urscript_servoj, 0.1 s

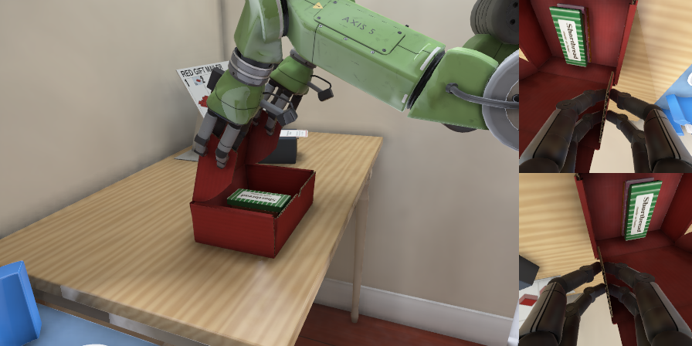R joints -17 -19 29 121 134 125 69, 456 -89 170, 50 12 -86, 6 98 17, 0, tips 18 -11 145, 18 2 144, -18 7 144, -18 -6 146. L joints -10 -53 78 90 34 -102 -43, 460 117 171, 49 -14 -86, -4 98 -18, 0, tips 18 10 145, 18 -2 144, -18 -6 144, -18 6 146. Torso joints 725. Base. Camera 154 637 357, 38 -86 -35, -92 -39 -3
servoj([-0.3014, -0.3376, 0.5080, 2.1198, 2.3422, 2.1857, 1.1991]) # right
rq_move(255) # right
set_thumb([0.018, -0.011, 0.145]) # right
set_index([0.018, 0.002, 0.144]) # right
set_middle([-0.018, 0.007, 0.144]) # right
set_ring([-0.018, -0.006, 0.146]) # right
servoj([-0.1795, -0.9323, 1.3638, 1.5722, 0.6006, -1.7745, -0.7446]) # left
rq_move(255) # left
set_thumb([0.018, 0.010, 0.145]) # left
set_index([0.018, -0.002, 0.144]) # left
set_middle([-0.018, -0.006, 0.144]) # left
set_ring([-0.018, 0.006, 0.146]) # left
set_torso([0.725])
set_base([0.000, 0.000, 0.0000])

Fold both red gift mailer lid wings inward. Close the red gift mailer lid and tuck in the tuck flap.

servoj([-0.3812, -0.4739, 0.2646, 2.3155, 2.5272, 1.6325, 1.5201]) # right
set_thumb([0.018, 0.012, 0.132]) # right
set_index([0.018, -0.029, 0.121]) # right
set_middle([-0.018, -0.025, 0.123]) # right
set_ring([-0.018, 0.030, 0.120]) # right
servoj([-0.2204, -1.0459, 1.0893, 1.8240, 0.3756, -1.3183, -0.9322]) # left
set_thumb([0.019, -0.013, 0.132]) # left
set_index([0.018, 0.029, 0.121]) # left
set_middle([-0.018, 0.024, 0.124]) # left
set_ring([-0.018, -0.028, 0.121]) # left
set_base([0.000, 0.000, -0.0001])
